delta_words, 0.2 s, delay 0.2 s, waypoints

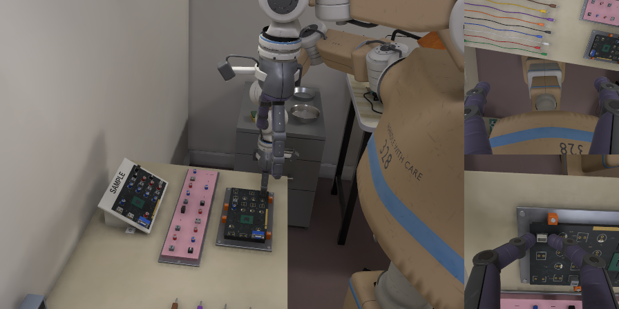R 138 807 1080, 0 100 0, -10 0 -99, 14, tips 0 -16 146, 0 15 146. L 80 378 630, 0 100 0, -11 0 99, 126, tips 0 75 146, 0 -74 147. Base. Camera 848, 3 54 84, 100 -6 0

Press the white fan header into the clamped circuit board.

R up 8 near 1 tipaway 0 open 2t500498500i500502500 L right 0 tipaway 0 B500500500
